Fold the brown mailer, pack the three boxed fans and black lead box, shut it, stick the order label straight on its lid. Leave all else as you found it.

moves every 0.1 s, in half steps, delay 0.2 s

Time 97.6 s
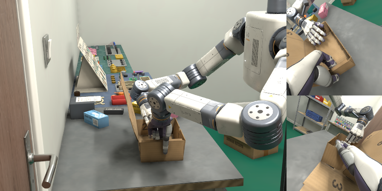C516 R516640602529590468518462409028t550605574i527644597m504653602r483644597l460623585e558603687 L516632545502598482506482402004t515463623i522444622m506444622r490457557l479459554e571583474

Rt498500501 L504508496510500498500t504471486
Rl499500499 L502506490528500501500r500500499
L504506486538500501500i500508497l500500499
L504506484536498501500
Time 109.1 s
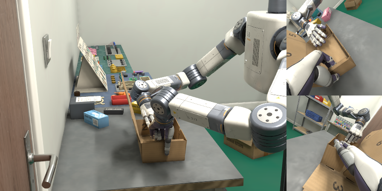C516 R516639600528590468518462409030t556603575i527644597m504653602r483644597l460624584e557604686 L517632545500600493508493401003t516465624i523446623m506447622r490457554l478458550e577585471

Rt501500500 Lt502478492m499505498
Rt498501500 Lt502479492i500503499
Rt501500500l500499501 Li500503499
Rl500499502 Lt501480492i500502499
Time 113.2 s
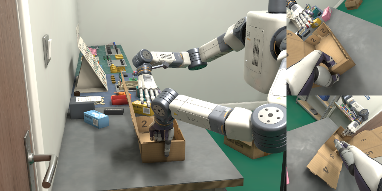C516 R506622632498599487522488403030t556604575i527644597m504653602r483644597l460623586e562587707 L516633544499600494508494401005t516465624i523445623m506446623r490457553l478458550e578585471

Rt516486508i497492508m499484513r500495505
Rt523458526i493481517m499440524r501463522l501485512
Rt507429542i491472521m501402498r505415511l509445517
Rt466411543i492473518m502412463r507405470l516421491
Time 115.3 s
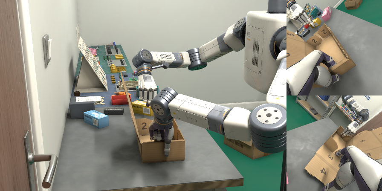C516 R505622631498599487522488403071t515488623i515604624m506544574r490541566l479539560e562587707 L516633545500600493508493401005t516466624i523446623m506447623r490457553l478458550e577585472

hold
hold
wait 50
L500524502500500494500
L500524502496500494500
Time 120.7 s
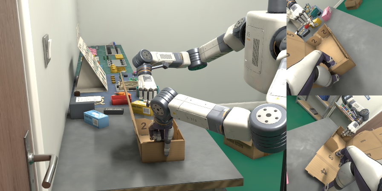C516 R505622631498599487522488403071t515488623i515604624m506544574r490541566l479539560e562587707 L516633545500600493508493401005t516466624i523446623m506447623r490457553l478458550e577585472

L502524502496500492500
L502524502496498492500
R496502500 L502524502498498494500
hold
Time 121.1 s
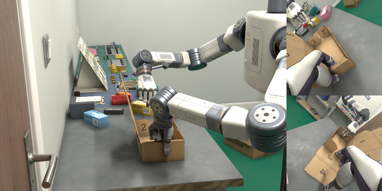C516 R505622631498599487522488403071t515488623i515604624m506544574r490541566l479539560e562587707 L516633545501599489508489401005t516466624i523446623m506447623r490457553l478458550e576585472

L502522500500500494500
hold
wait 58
R502498490504506498500t500502501i500499500
R510494482510512498500t499505502
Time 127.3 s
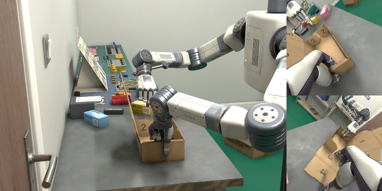C516 R505622631498599487522488403071t515488623i515604624m506544574r490541566l479539560e562587707 L516633545501599489508489401005t516466624i523446623m506447623r490457553l478458550e575585473

R515492478512514498500t500510502i500496501m500500499r500500499l500500499
R515492478512514498500t500506501i500497500m500499500
R513494476512516498500t500508502i500495501m500500499
R513494476512516498500t500501500i500502499m500500501
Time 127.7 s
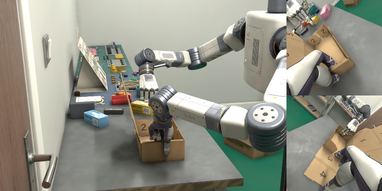C516 R508620628498600494514494401062t515494625i515597626m506544574r490540566l479539560e561586708 L516633545501599489508489401005t516466624i523446623m506447623r490457553l478458550e575585473

R515494478510514496500i500504498r500500501
R515494478510514496500t500503498i500500498
R513496478512514498500t500503501i499500500m500500499r500500499
R509500480512514498500t500501499i500504498m500500499r500499500
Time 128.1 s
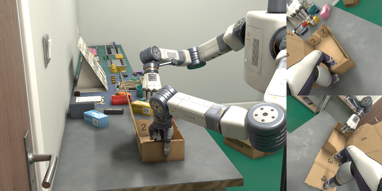C516 R512619624500600503502503400056t515498625i515593627m506544575r490540566l479539559e560585707 L516633545501599489508489401005t516466624i523446623m506447623r490457553l478458550e575585473

R507518480508512498500t500502499i500502498r500499500
R505534478506508498500t500499499i500496499r500500501
R497544462t500502500m500500501
R490540444t500512500i500494501m500500499r500501499
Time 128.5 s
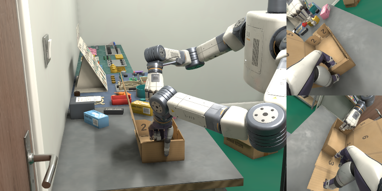C516 R514620620501600509494509401053t515501625i515594627m506544574r490540566l479539559e558587704 L516633545501599489508489401005t516466624i523446623m506447623r490457553l478458550e575585473

R500528426t500503500i500500499m500500501r500501500
R518512418t500508500i501491500m500500499r500500499 L502524500
R540502427t501518499i502479498m500500497r500500497l501501498
R552500443t500496500i500504500m500500501r500500501l500500501
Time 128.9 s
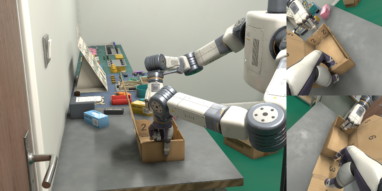C516 R515627608501599510493510401044t515507625i515588626m506544574r490541566l479539559e553593694 L516633545501599489508489401005t516466624i523446623m506447623r490457553l478458550e575585473

R539502469i499513499m500500501r500500501l500500501
Ri499520499m500500502
Ri500511498
Ri500506499
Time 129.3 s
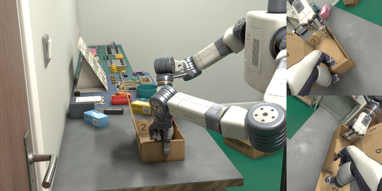C516 R523627599501599510493510401045t515506625i515589626m506544574r490540566l479539559e552595691 L516633545501599489508489401005t516466624i523446623m506447623r490457553l478458550e575585473

hold
R492502502i501500500
R468502517i500498500
R443502534i500497501
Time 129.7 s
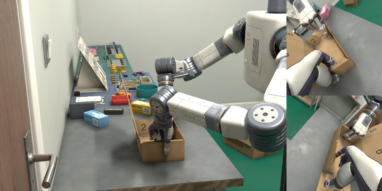C516 R523627599501599510493510401052t515503625i515597624m506544574r490540566l479539560e552595691 L516633545501599489508489401005t516466624i523446623m506447623r490457553l478458550e575585473

R438502554i500497501
R454500567i501496501
R482494580
R504486584t500501499i500497499
